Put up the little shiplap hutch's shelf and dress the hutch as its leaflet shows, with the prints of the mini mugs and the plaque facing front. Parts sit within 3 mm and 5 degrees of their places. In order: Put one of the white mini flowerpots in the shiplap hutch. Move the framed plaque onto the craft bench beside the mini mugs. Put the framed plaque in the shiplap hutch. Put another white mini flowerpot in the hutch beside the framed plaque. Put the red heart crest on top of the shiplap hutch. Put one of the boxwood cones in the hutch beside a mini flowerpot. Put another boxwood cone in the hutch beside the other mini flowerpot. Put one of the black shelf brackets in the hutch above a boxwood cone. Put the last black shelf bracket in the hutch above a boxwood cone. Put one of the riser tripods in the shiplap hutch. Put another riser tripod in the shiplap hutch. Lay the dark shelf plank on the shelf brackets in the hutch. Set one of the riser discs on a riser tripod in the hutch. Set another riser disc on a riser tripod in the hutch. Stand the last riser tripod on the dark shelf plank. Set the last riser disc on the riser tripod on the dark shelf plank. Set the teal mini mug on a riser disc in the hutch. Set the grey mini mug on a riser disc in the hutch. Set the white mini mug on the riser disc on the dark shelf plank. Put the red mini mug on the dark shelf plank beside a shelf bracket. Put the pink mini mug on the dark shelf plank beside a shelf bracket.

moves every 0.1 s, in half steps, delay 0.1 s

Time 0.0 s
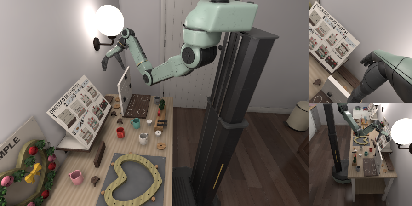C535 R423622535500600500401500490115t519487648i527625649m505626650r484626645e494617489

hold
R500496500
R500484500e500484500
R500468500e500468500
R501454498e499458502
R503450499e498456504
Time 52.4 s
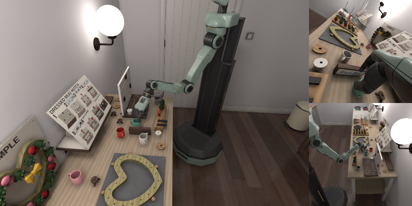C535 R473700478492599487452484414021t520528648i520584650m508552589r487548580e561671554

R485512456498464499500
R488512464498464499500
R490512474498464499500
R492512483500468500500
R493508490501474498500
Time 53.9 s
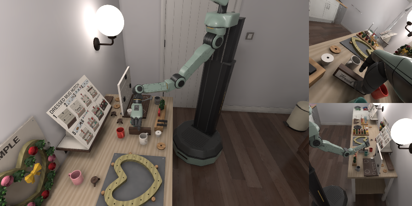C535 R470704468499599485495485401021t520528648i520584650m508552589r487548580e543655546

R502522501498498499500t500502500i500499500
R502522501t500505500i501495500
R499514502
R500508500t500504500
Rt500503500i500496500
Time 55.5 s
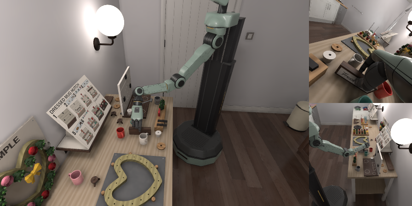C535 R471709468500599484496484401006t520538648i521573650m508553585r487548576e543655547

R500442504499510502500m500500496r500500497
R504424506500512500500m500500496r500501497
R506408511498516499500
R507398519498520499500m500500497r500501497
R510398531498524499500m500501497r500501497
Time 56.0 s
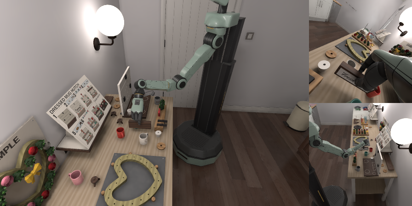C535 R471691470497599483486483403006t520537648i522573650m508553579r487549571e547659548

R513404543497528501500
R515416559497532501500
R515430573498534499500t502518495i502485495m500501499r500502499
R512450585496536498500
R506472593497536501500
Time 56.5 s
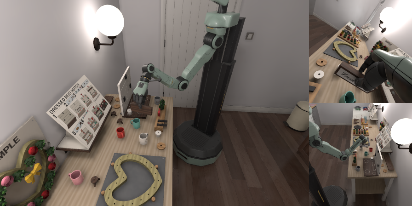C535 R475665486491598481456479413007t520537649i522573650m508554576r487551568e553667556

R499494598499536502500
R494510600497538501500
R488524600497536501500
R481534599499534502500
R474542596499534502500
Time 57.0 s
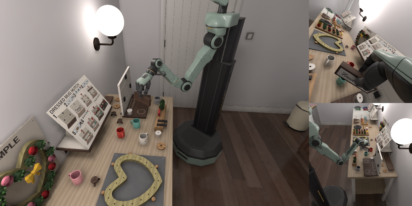C535 R474665511483597482431475432007t520538649i521573650m508555576r487552567e562674565

R469548592499534502500
R463552586501534503500
R458556582500536504500
R454560578500536504500
R450560572500536504500
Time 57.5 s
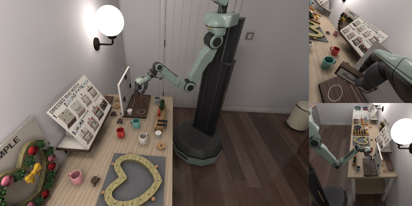C535 R465679536476596487413473458007t519538649i521573650m508555576r487552567e572680573

R450558563500538504500t503518494
R454556554502538505500
R461552542502536505500
R470544528502534505500
R480532515502528505500
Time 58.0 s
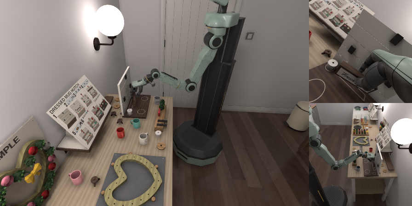C535 R451695553470595497405470494007t520538648i521573650m508555576r487552567e576681575

R489522506502522505500
R495518502501514503500
R498514499502508501500
R500508500
hold
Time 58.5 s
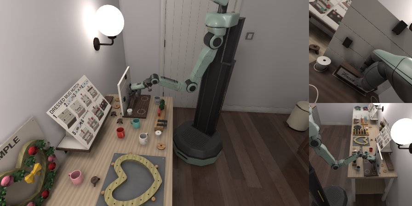C535 R449701555468595502406468507007t520538648i521573650m508555576r487552567e576681573

hold
hold
R498502499498500504500
R498508499498502505500
R498512499500502504500
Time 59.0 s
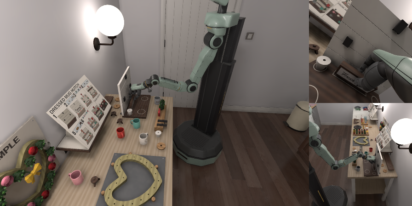C535 R448702555466594502406466509007t520538648i521573650m508555576r487552567e578682574

R498510499500502504500
R500510500
R500508500
hold
hold
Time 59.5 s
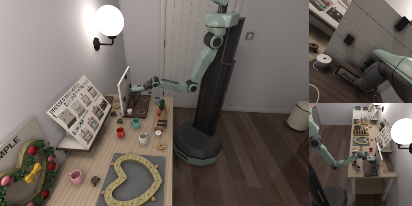C535 R448704555464593502407464509007t520538648i521573650m508555576r487552567e579682574

hold
R500500500t502509498i501492498
Rt501500500i500499500
Rt500499500i500501500
hold
Rt500499500i500501500
hold
Rt500496500i499505500m500500501r500500501
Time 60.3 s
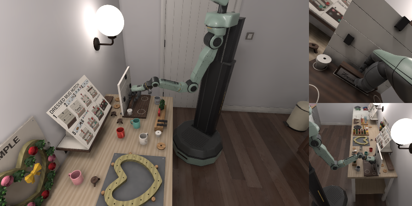C535 R448704555464593502407464509010t520535649i521575650m508555576r487552567e579682574

Rt500496500i499506499m500501504r500498505
Ri499505500m500498508r500499506
Rt500499500i500501500m500498510r500499506
R500498500t500499500i500501500r500499506
R500494500m499500503r500498505
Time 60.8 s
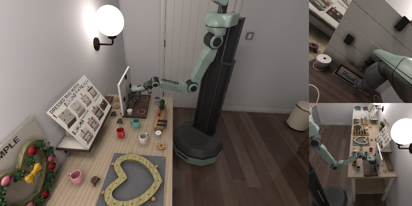C535 R448704555464593502407464509016t520532649i520581650m508553585r487551574e579682574

R497486501m499500503r500498505
R498480499
R503474499
R507468499m500500501
R507472499
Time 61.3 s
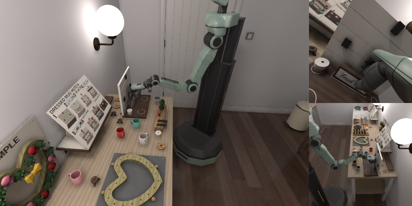C535 R448698555464593502407464509017t520531649i521582650m508552589r487548580e577682573

R503486499m500500501
R500496500
hold
hold
R507488490t500496500i499503500
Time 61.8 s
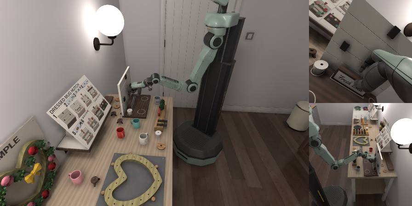C535 R449696555464593502407464509017t520531649i521582650m508552589r487548580e577682573

R516478474t500492500i499507500
R530480448497502497500t500490500i499510500
R541488429495504491500t500490500i499509500
R549494417492504488500
R554498410492504488500i500503500
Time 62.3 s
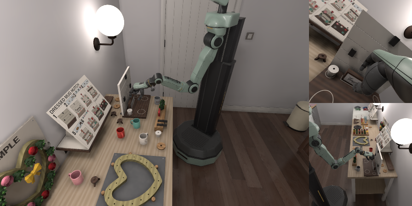C535 R456692542468595500406468512033t519520649i519592650m508552590r487548580e578682570

R555500408492504488500t500499500
R553504408492502488500
R553508408492502490500
R555510408492504490500
R555510408492504490500
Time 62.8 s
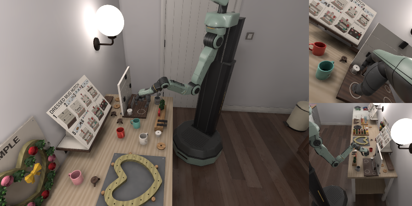C535 R472693516477597494404478518036t519518649i520594650m508552590r487548580e580681562

R555510408493502490500
R554512410494502489500
R552514409492502488500
R552516409492502490500
R554516410492502490500
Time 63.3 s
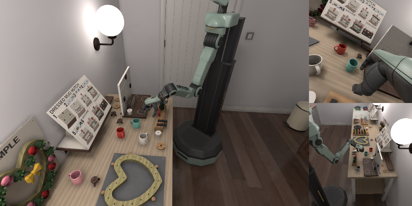C535 R489697487486598487403489522036t519518649i520594650m508552590r487548580e581678550

R553520412490504489500
R550522415490504489500
R544526428493502490500
R535526441494502493500
R524526461
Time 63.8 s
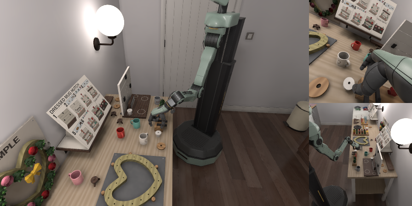C535 R501704467494598481403499526036t519518649i520594650m508552590r487548580e582676542

R512522479
R506512492
hold
hold
hold
R499510502
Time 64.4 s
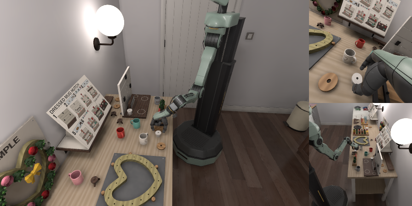C535 R504707463495598480404500526036t519518649i520594650m508552590r487548580e583675540

R499518502500498500500
R500520500
R500520500t500502500i500498500
R500516500t500505500i500495500
R500512500t500505500
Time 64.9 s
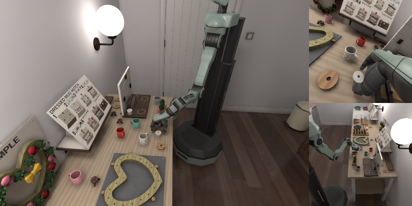C535 R504712463495598480403500525035t519519649i520594650m508552590r487548580e583675541

Rt500505500i500495500
Rt500504500i500495500
Rt500504500i500495500
Rt500504500i500495500
Rt500504500i500494500
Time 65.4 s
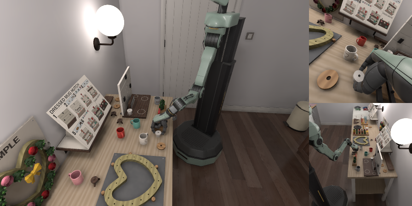C535 R504713463495598480403500525024t519526649i520586650m508552590r487548580e584676541

Rt500499500i500498500
Rt500504499i500494499m500500499r500500499
Rt501510498i501490498m500500496r500500496
Rt501514497i501487497
Rm500500496r500500496
R500498500t501514497i502487497m500500496r500500497
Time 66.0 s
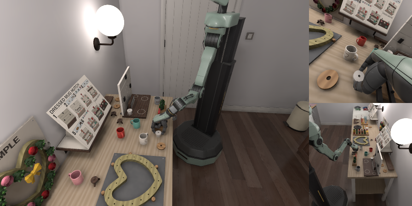C535 R504713463495598480403500525022t519527648i520584650m508552586r487548577e584676541

R499484502498502499500m500500496r500500497
R499466502497504501500m500500496r500500497
R500444511500508500500t502513498m500500496r500501497
R503428523502512501500
R501420542500516500500m500500496r500501497
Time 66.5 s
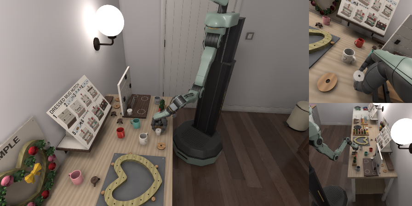C535 R504706464494598479404500529021t519528648i520584650m508552581r487549572e583675540

R500422564501518498500
R496432582503518499500
R493446593503518499500m500502498r500501498
R488460600501518498500
R484470603501516498500
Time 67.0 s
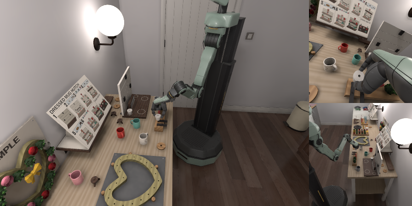C535 R503686482490598481410500544021t519528649i520583650m508553576r487550569e582676543

R479478605503514499500
R476482606503514499500
R472488606503516499500
R468494604502516501500
R466500605502514501500
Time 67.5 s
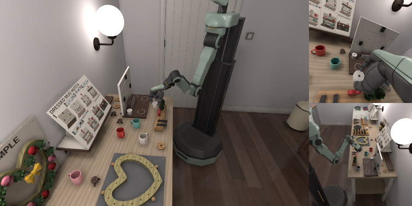C535 R496680514488598482418501558022t519528649i520583650m508554575r487551568e580680555

R462502603502514501500
R459504600503514499500
R457506599502514501500
R454510596502514501500
R451512594502514501500
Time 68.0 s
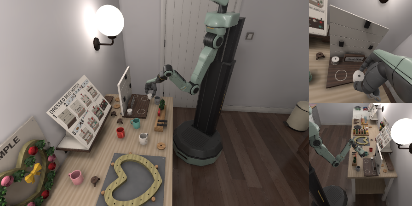C535 R486681540486598484426501567022t519528649i520583650m508554575r487551568e578681563

R447514592502514501500
R443518591502514501500
R440522589502516501500
R440526585501516503500
R437532581501516503500
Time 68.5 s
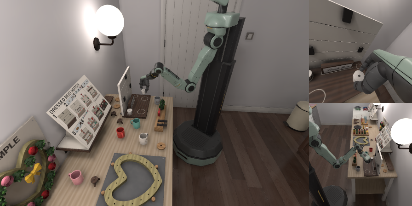C535 R471686566485598486435501576022t519528649i520583650m508554575r487551568e571679571

R437538577502518501500
R438546569501520503500
R443552558501522503500
R458552540502520501500
R475548522502516501500
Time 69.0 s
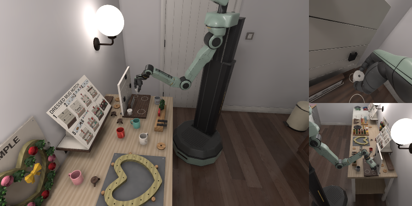C535 R454697586483598489450501587022t519528649i520583650m508554575r487551568e562675576

R490538508503510503500t503513497r500501500
R497526501501506503500
R501512498
hold
hold
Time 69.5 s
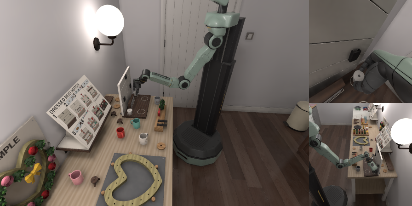C535 R451706590482598491458500591022t520528648i520584650m508554575r487552568e560675576

R501508498502500501500
R502514496503500503500
R502512496
R500506500
R500504500
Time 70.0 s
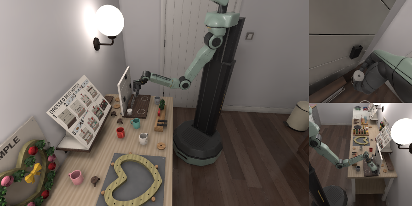C535 R451709589480598492458499591022t520528648i520584650m508554575r487552568e562675576

hold
R500502500
hold
Rt501510498i501490498
Rt500503500i500497500
Rt500499500i500501500
hold
Ri500501500
Rt500499500i500501500
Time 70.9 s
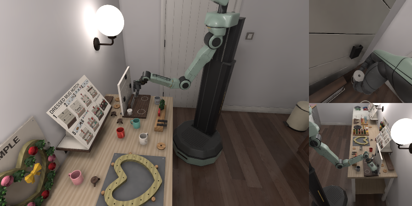C535 R451709589480598492458499591025t520526648i520585650m508554575r487552568e562675576

Rt500497500i500503500
Rt500494500i500506500m500499504r500499503
Ri500505500m500498508r500499506
Rt500498500m500499510r500499506
Rm500499509r500499507
R500492500t500499500i500502500m500500506r500499506
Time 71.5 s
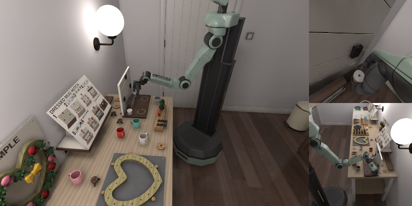C535 R451709589480598492458499591032t520521648i520591650m508553585r487550574e562675576

R500482500m500500504r500498505
R500474500r500499503
R500474500
R500484500
hold
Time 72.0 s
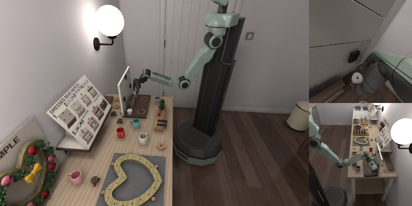C535 R451704589480598492458499591034t520520648i520593650m508553589r487549579e561675576

hold
hold
R505486494
R509472484500498500500
R519466463501490498500
R528468443501480498500
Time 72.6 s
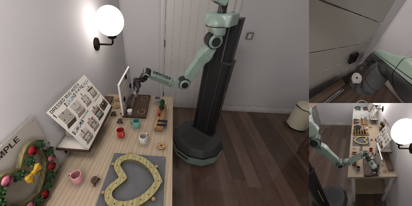C535 R452700587480598492456499590034t520520648i520593650m508553589r487549579e561675574

R536476426500476500500
R542484418498474499500
R543492414498474499500
R540500417500474500500
R533512432500478500500
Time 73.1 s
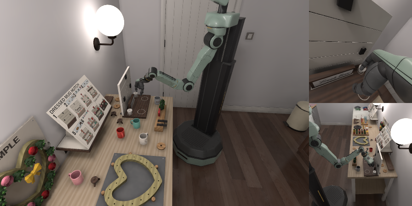C535 R462695567482598488438498579034t520520648i520593650m508553589r487549579e569678571

R525520450498484499500
R514522469498490499500
R507522485
R502514495
hold
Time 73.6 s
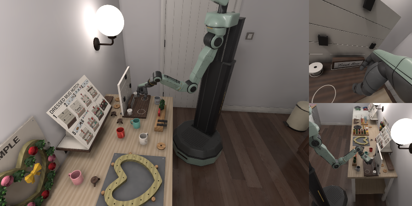C535 R468700555484598486429498570034t520520648i520593650m508553589r487549579e576681569

hold
hold
R500496500
R500484500e498482499
R500466500e500464500
R500454500e498456499
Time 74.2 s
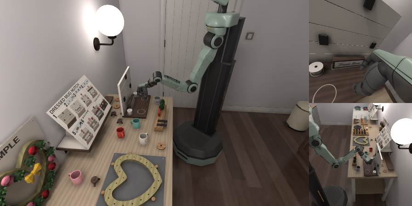C535 R468697554484598486429499570034t520520648i520593650m508553589r487549579e576677569

R500448500e496456498
R500450500e496458498
R500460500e498460499
R500468500e502462501
R500478500e504466502
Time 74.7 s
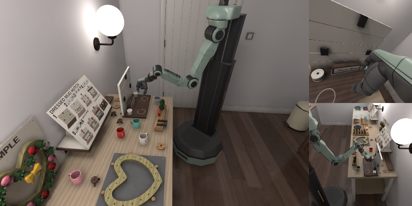C535 R468684555484598486429499570034t520520648i520593650m508553589r487549579e575665569

hold
hold
hold
R500498500
hold
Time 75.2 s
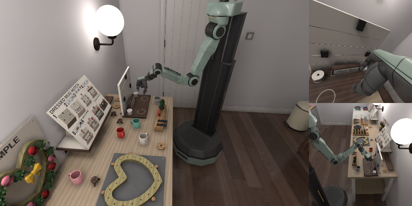C535 R468683555484598486429499570034t520520648i520593650m508553589r487549579e576663569

Rm500500501
Rt499494501i501507501m499500510
Rt499483502i505519502m498511534
Rt500475501i507523501m499543555
Rt501474498i507521498m501569548
Rt501483497i507514497m502554527
